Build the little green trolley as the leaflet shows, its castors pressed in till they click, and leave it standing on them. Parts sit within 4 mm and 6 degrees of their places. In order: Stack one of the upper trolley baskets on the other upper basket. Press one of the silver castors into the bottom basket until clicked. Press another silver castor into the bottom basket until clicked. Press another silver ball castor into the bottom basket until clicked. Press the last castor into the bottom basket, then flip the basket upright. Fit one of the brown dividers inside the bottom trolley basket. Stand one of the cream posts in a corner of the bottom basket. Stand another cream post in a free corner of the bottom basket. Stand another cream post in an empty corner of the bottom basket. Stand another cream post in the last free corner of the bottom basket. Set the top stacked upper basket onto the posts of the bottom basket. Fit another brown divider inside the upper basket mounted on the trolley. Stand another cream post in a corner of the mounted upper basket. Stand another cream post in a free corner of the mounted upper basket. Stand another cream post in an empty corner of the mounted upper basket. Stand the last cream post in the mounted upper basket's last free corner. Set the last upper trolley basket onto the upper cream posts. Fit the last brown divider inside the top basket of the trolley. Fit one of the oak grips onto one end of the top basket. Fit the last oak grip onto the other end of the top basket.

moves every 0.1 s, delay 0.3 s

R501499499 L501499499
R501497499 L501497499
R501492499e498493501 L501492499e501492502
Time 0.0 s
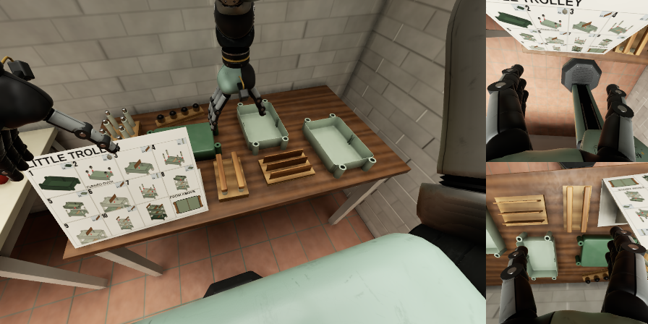C552 R497586357500600499404500471126t500425645i523574647m500574647r477574647e561497318 L421567303500600499596500529126t500576645i523426647m500426647r477426647e388488234

R500485499e498485501 L501485499e500484502
R501478499e498480501 L501478499e500479502
R501474498e498479500 L501474498e502478502
R501474499e498479499 L501474499e502478501
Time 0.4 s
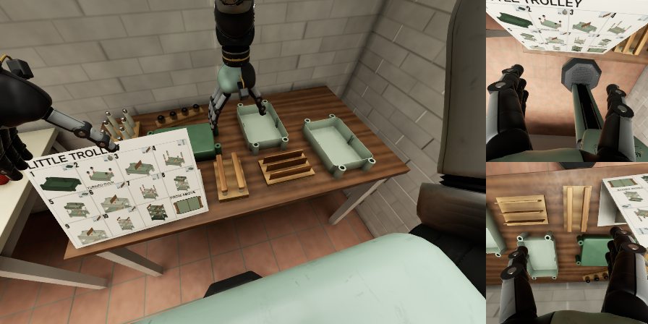C552 R497586357500600499404500471126t500425645i523574647m500574647r477574647e561497318 L421566303500600499596500529126t500576645i523426647m500426647r477426647e389487234

R501478499e498481500 L501478499e501480502
R501480500e498481501 L500480500e500480503
R501480499e498481501 L500480499e500480503
R501478499e498480501 L501478499e501479502
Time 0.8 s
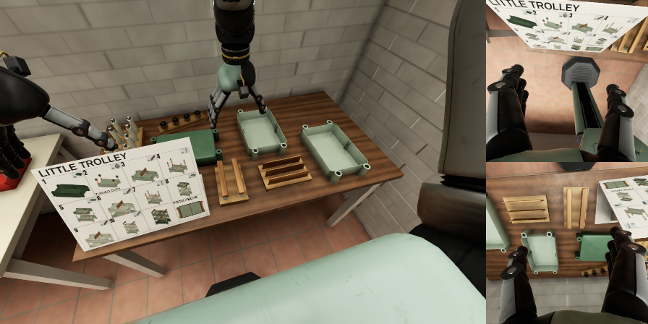C552 R497584357500600499404500471126t500425645i523574647m500574647r477574647e561496317 L421565303500600499596500529126t500576645i523426647m500426647r477426647e389487234

R500478499e498480501 L501478499e501479502
R501480499e498481501 L501480499e500480502
R501481499e498482501 L501481499e500481503
R501484499e499483502 L501484499e499482503
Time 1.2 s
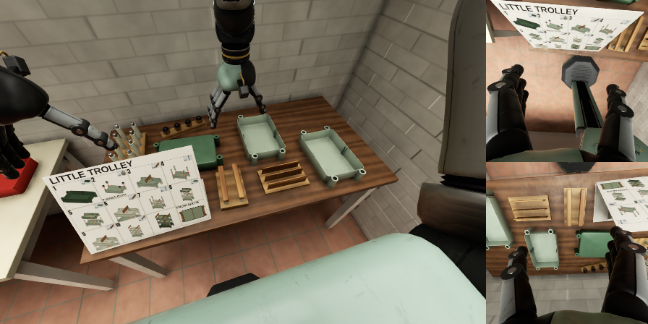C552 R497584357500600499404500471126t500425645i523574647m500574647r477574647e561497317 L421565303500600499596500529126t500576645i523426647m500426647r477426647e389488234

R501490499e499488503 L501490499e498487503
hold
hold
hold
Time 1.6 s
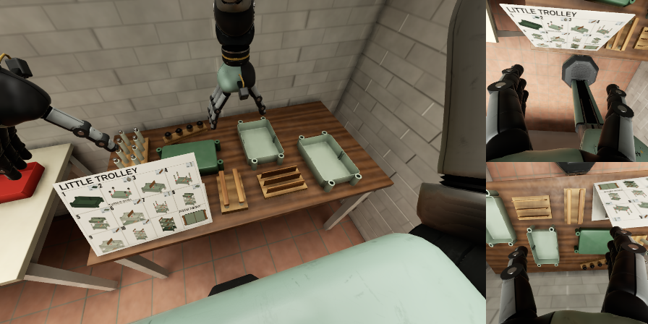C552 R497586357500600499404500471126t500425645i523574647m500574647r477574647e561497318 L421567303500600499596500529126t500576645i523426647m500426647r477426647e388488234

hold
hold
B502500498
B507500489
B516499477
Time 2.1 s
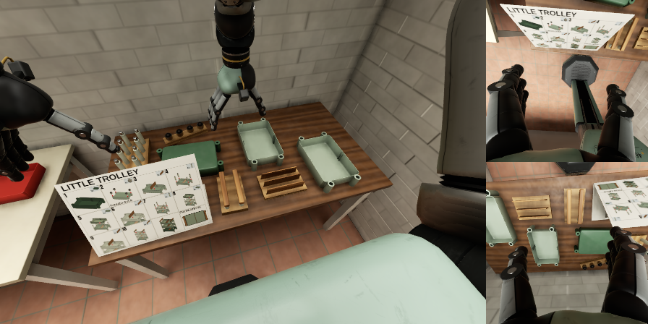C552 R497586357500600499404500471126t500425645i523574647m500574647r477574647e561497318 L421567303500600499596500529126t500576645i523426647m500426647r477426647e388488234

R501501502 B525499464
B534498452
B539497443
B545496435
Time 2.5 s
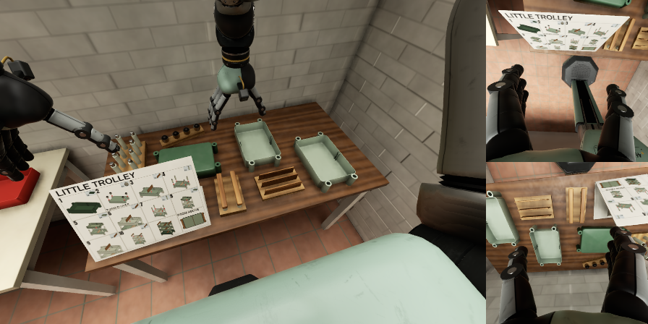C552 R497585358500600500404500471126t500425645i523574647m500574647r477574647e562497321 L421567303500600500596500529126t500576645i523426647m500426647r477426647e388488240

B549496429
B551496427
B552495424
B550495427
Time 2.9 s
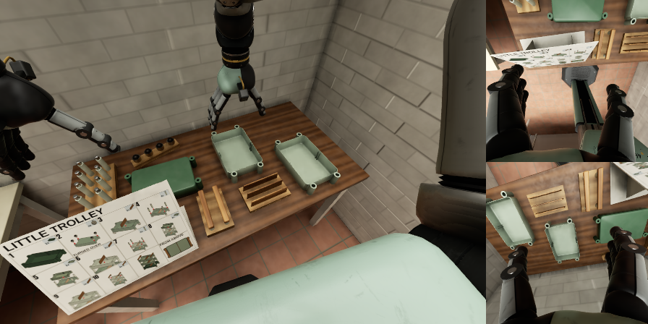C552 R497586357500600499404500471126t500425645i523574647m500574647r477574647e561497318 L421567303500600499596500529126t500576645i523426647m500426647r477426647e389488234

B548496430
B545497434
B539497442
B532498453
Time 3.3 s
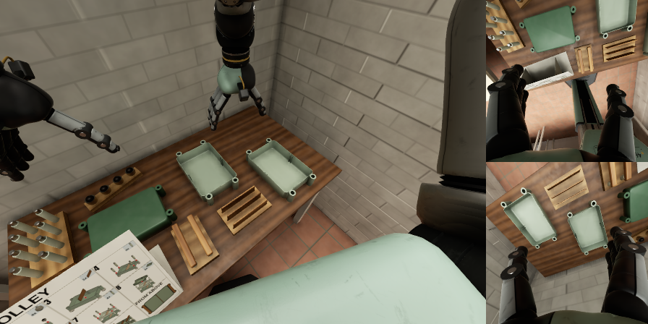C553 R497586357500600499404500471126t500425645i523574647m500574647r477574647e561497317 L421567302500600499596500529126t500576645i523426647m500426647r477426647e389487233

B524498464
B517499476
B507500490
hold
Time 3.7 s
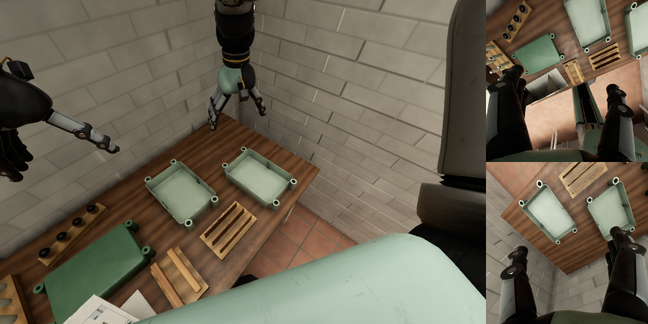C553 R497586356500600499404500471126t500425645i523574647m500574647r477574647e561497316 L421567302500600499596500529126t500576645i523426647m500426647r477426647e389487232

hold
hold
hold
hold
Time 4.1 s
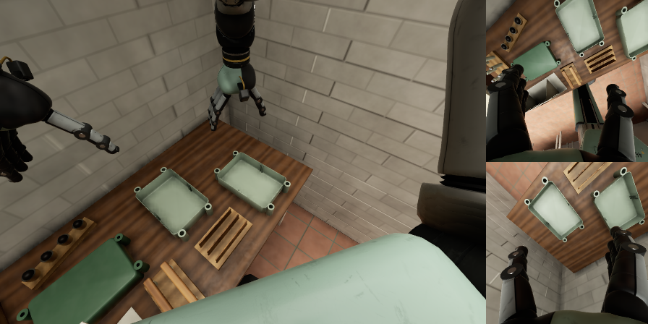C552 R497586356500600499404500471126t500425645i523574647m500574647r477574647e561497317 L421567302500600499596500529126t500576645i523426647m500426647r477426647e388487233

hold
hold
hold
hold
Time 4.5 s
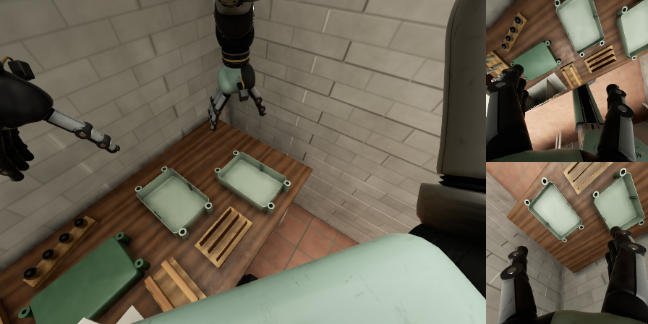C552 R497586357500600499404500471126t500425645i523574647m500574647r477574647e561497318 L421567303500600499596500529126t500576645i523426647m500426647r477426647e388488234

R495509497500498500500t500501500i500499500m500499500r500499500 L499511502500498500500t500499500i500501500m500501500r500501500
R489521497500495500500t500504500i500496500m500496500r500496500 L496524507500496500500t500495500i500505500m500505500r500505500
R482533496500493500500t500507500i500492500m500492500r500492500 L493536511500494500500t500492500i500508500m500508500r500508500
R479539494500492500500t500510500i500491500m500491500r500491500 L492542512500492500500t500490500i500509500m500510500r500510500
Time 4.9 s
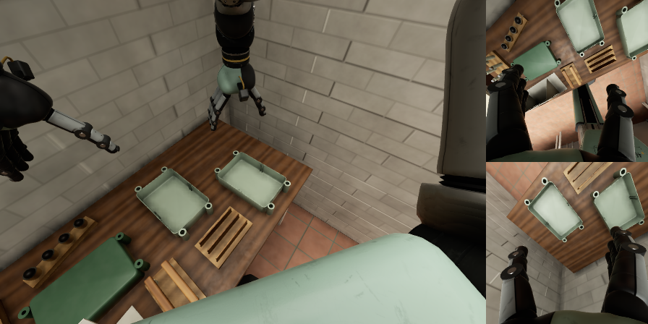C552 R497586357500600500404500470126t500425645i523574647m500574647r477574647e560498319 L421567303500600500596500529126t500576645i523426647m500426647r477426647e388488235

R477543492500490500500t500510500i500490500m500490500r500490500 L491547511500491500500t500490500i500510500m500510500r500510500e491519521
R476543491500490501500t500509500i500490500m500490500r500490500 L491548512501491500500t500491500i500510500m500510500r500510500e488525524
R476543491501490501500t500507499i500489499m500489499r500489499 L492548512501491500500t500493500i500511500m500510500r500510500e486531526
R476544492501490501500t500506499i500489499m500489499r500489499 L492549513501491500500t500494500i500511500m500511500r500511500e489532525
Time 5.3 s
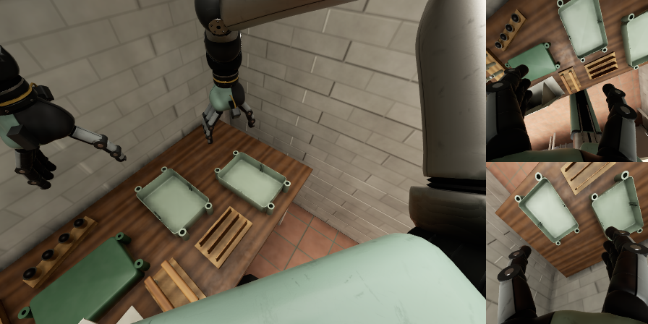C552 R487604354501600499409500458110t500435646i523562647m500562647r477562647e552506324 L417587308500600499591500541109t500565645i523437647m500438647r477438647e384496243

R477543493500490501500t500506500i500489500m500489500r500489500 L491548513501491501500t500494500i500511500m500511500r500511500e490535524
R477543493500490500500t500507499i500490500m500490500r500490500 L492548512501491501500t500493500i500511500m500511500r500511500e490536523
R477543493500490500500t500508499i500489500m500489500r500489500 L492548512501491500500t500492499i500511500m500511500r500511500e491539521
R477544492500490501500t500509500i500489500m500489500r500489500 L491548513501491500500t500491499i500511500m500511500r500511500e495536520
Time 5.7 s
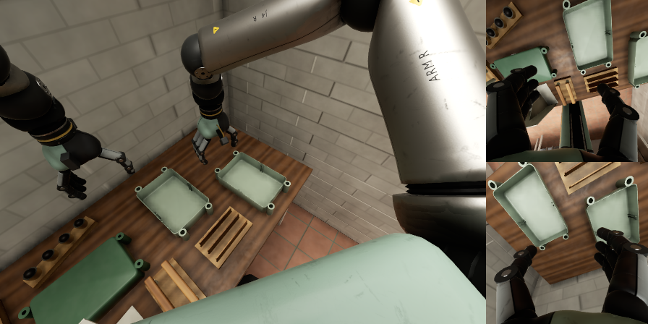C552 R478621351500600500416500446091t500442645i523551646m500551646r477551646e540516328 L413606313500600499586500551091t500558646i523449647m500449647r477449647e378510254

R476543493501490501500t500510500i500488500m500488500r500488500e473538502 L492547513501491500500t500490500i500512500m500512500r500512500e497537519
R477543493501490501500t500510500i500488500m500488500r500488500 L492548513501491501500t500490500i500512500m500512500r500512500e499538519
R478542493500491501500t500510500i500488500m500488500r500488500e474541497 L492548513501491501500t500490500i500512500m500512500r500512500e501536518
R479538494501492501500t500510500i500495500m500495500r500495500e478544496 L492547513501492500500t500490500i500505500m500505500r500505500e505531518
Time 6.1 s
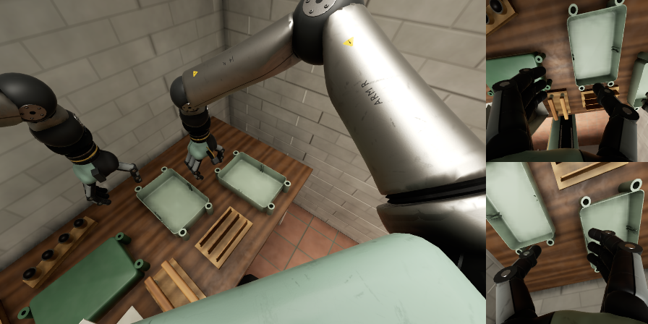C552 R466644348500600500427500432067t500452645i523536646m500536646r477536646e527530329 L409631320500600500577500564067t500548645i523464647m500464647r477464647e375526262

R483531494501493500500t500511500i500495500m500495500r500495500e482540496 L493546512501492500500t500490500i500505500m500505500r500505500
R488523495501494500500t500512500e486532495 L493543511501492500500t500489500
R495511498t500508500i500500501m500500501r500500501 L494534509501494500500t500489500
R499503498500499501500t500511498i500493499m500493499r500493499 L496525507501495501500t500489497i500507498m500507498r500507498
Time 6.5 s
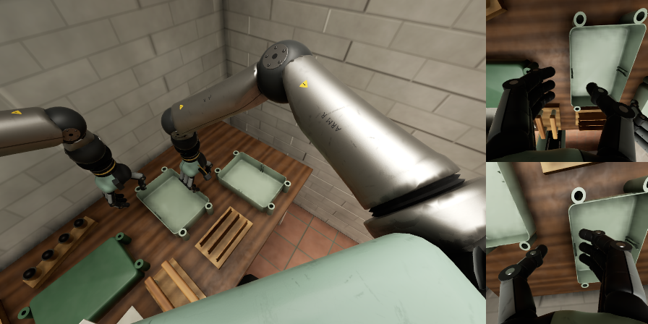C552 R457660346500600500435500424047t500462645i523527646m500527646r477527646e517548327 L405650325500600500569500573048t500539645i523474647m500474647r477474647e377540269

Rt500501500i500499500m500499500r500499500 L499513503t500499500i500500499m500500499r500500499
Rt500502500 L501502500500499500500t500498500i500499500m500499500r500499500
Rt500501500 L501498499
Rt500502500
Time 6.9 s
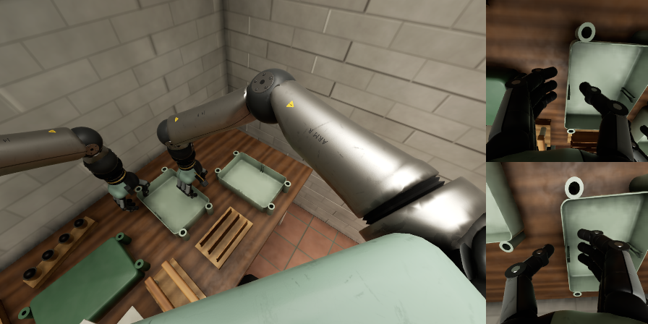C552 R455665345500600500438500421032t500473644i523522647m500522647r477522647e516552327 L403664329500600500562500578031t500527644i523479646m500479646r477479646e379548273

hold
hold
R502498500 L502498499
R503498499 L502497499
hold
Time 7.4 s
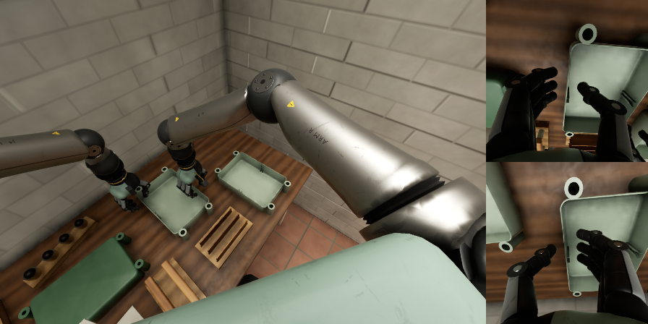C552 R455665345500600500438500421032t500474645i523524647m500524647r477524647e516552327 L403665329500600500562500579032t500526645i523477646m500477646r477477646e379548273

hold
hold
R502510501t500503500i500496500m500496500r500496500 L503510499t500497500i500503500m500503500r500503500e501512503
R502521502t500504500i500495500m500495500r500495500 L504521498t500495500i500505500m500505500r500505500
R502528501i500495500m500495500r500495500e496529496 L503529498e504526503
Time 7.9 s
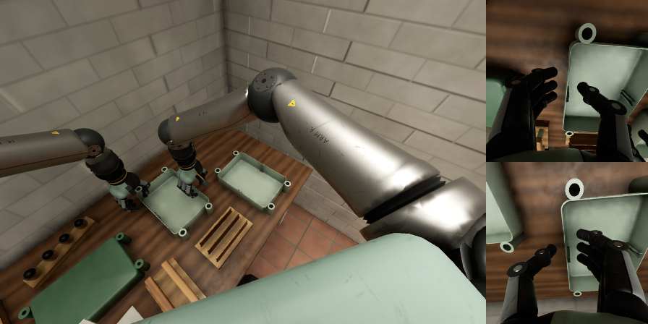C552 R455664345500600500438500421032t500474644i523524647m500524647r477524647e517552327 L403664329500600500562500579032t500526645i523477646m500477646r477477646e379548273

R502530500t500504501i500496500m500496500r500496500e496531495 L502530498t500495500i500504500m500504500r500504500e506524505
R502526500t500504501e495528494 L502525498t500496499
R501518500t500507498i500496499m500496499r500496499e496523494 L501518499t500486495i500507498m500507498r500507498
R501509499t500501500i500499500m500499500r500499500 L501509500t500499500i500501500m500501500r500501500
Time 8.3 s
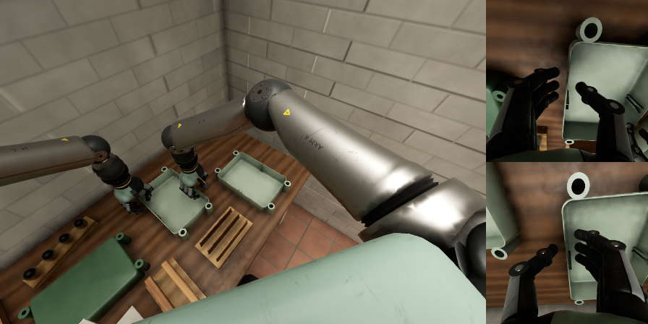C552 R455674345500600500438500421024t500478644i523519647m500519647r477519647e515562326 L404674329500600500562500579024t500522645i523481646m500481646r477481646e380557274

Rt500501500 Lt500493498i500504499m500504499r500504499
Lt500504502i500498501m500498501r500498501
Lt500504502
Rt500501500i500498500m500498500r500498500 L501499499t500503502i500500501m500500501r500500501
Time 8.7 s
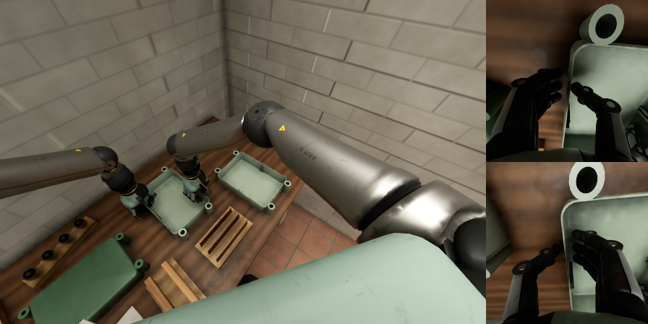C552 R455681345500600500438500421016t500482644i523516646m500516646r477516646e515568324 L404681329500600500562500579012t500515643i523485646m500485646r477485646e382560275

R502500500t500505500i500495500m500495500r500495500 Lt500497501i500504500m500504500r500504500
L501500499i500505500m500505500r500505500
Rt500505500i500495500m500495500r500495500 Lt500495500i500505500m500505500r500505500
R501499499t500505500i500495500m500495500r500495500 Lt500495500i500505500m500505500r500505500
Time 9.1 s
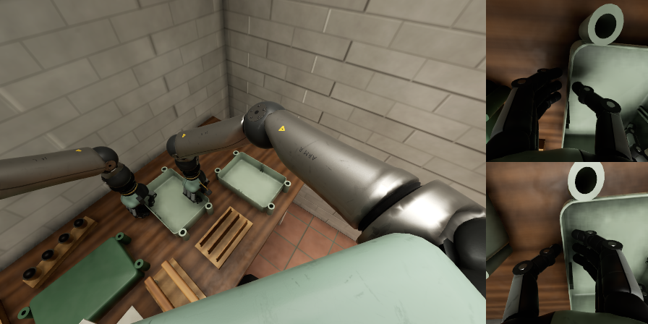C552 R455681346500600500438500421014t500483645i523515647m500515647r477515647e515568324 L404681329500600500562500579014t500517645i523485647m500485647r477485647e382560275

Rt500505500i500495500m500495500r500495500 Lt500495500i500505500m500505500r500505500
Rt500505500i500495500m500495500r500495500 Lt500495500i500505500m500505500r500505500
Rt500505500i500495500m500495500r500495500 Lt500499500i500501500m500501500r500501500
Rt500507497i500496498m500496498r500496498 Lt500488494i500505497m500505497r500505497
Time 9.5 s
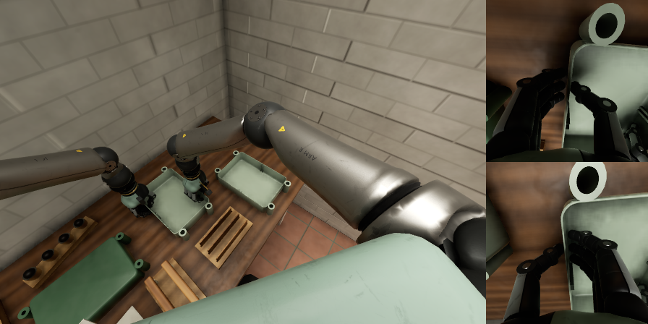C552 R456681346500600500438500421002t500489645i523509647m500509647r477509647e515568324 L404681329500600500562500579003t500512645i523491647m500491647r477491647e382560276

Rt500523486i500487493m500487493r500487493 Lt500472482i500514492m500514492r500514492
Rt500536473i500480488m500480488r500480488 Lt500461469i500521488m500521488r500521488
Rt500538469i500478487m500478487r500477487
Ri500477487m500477487r500477487 Li500521489m500521489r500521489
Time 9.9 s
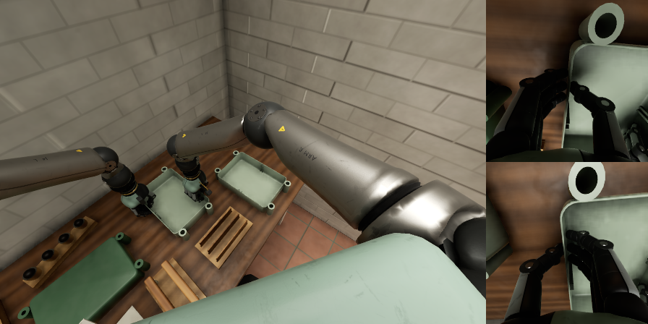C552 R455681346500600500438500421000t500491645i523506647m500507647r477507647e515568324 L404681329500600500562500579000t500509644i523494646m500494646r477494646e382560276

Lt500463471
R502496499 L500496499
R502488499 L500488499
R502477499 L501477499
R502468499 L501467499
R502465499 L501464499
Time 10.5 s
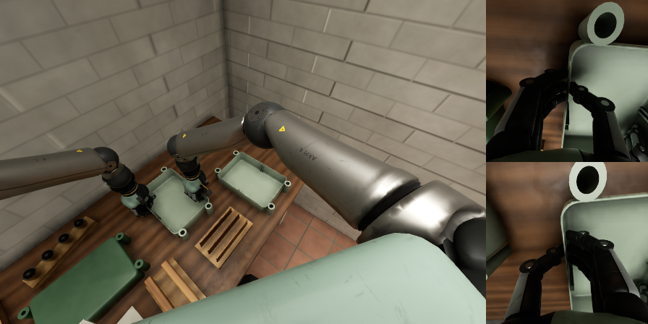C553 R455681345500600500438500421000t500492644i523506646m500506646r477506646e515567325 L404681328500600500562500579000t500508644i523494645m500494645r477494645e382559275

R503470499 L501467499
R502476499 L501475499
R502486499 L501485500
R502494500
